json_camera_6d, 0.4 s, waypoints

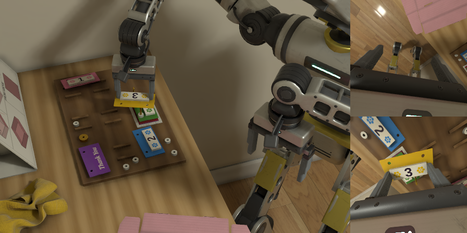R -111 -62 1610, -2 71 71, -100 -5 2, 79. L 210 93 1210, -1 73 68, -77 -44 46, 110. Base. Camera 1159, 1 -73 -68
{"right": {"position": [-0.111, -0.062, 1.610], "rotation": [-0.049, 0.704, -0.708, -0.999, -0.050, 0.019], "gripper": 0.079}, "left": {"position": [0.210, 0.093, 1.210], "rotation": [-0.633, 0.522, -0.571, -0.774, -0.440, 0.456], "gripper": 0.110}, "base": [0.000, 0.000, 0.000]}

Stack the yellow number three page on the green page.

{"right": {"position": [-0.083, -0.080, 1.628], "rotation": [-0.759, 0.444, -0.476, -0.651, -0.528, 0.545], "gripper": 0.074}, "left": {"position": [0.210, 0.093, 1.210], "rotation": [-0.634, 0.522, -0.571, -0.774, -0.440, 0.456], "gripper": 0.110}, "base": [0.000, 0.000, 0.000]}
